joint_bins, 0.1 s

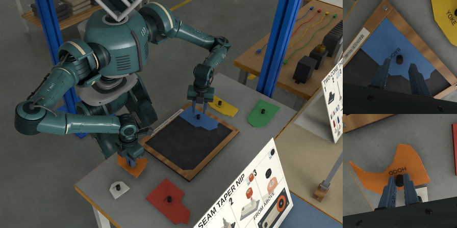R joints 104 63 -122 124 -95 71 -26, 359 -264 57, -1 0 -100, 100 -6 -1, 15. L joints 59 39 -67 119 70 -103 14, 377 136 64, 0 0 -100, 85 53 0, 36. Torso joints 382. Base. Camera 975 -751 1072, -47 54 -70, 75 66 2

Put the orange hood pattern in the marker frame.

131 124 131 127 133 131 124 0 128 133 130 130 131 128 125 83 128 128 128 128
